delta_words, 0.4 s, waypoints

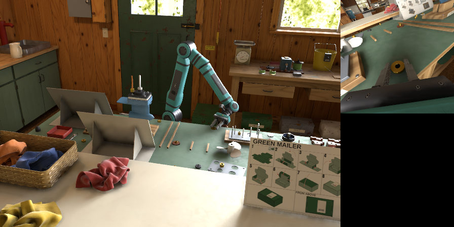R 330 953 1887, -63 37 -68, -73 1 68, 36. Base. Camera 967, 1 41 91, 100 -2 0

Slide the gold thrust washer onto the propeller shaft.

R left 1 up 8 tipaway 1 close 10 B500499500
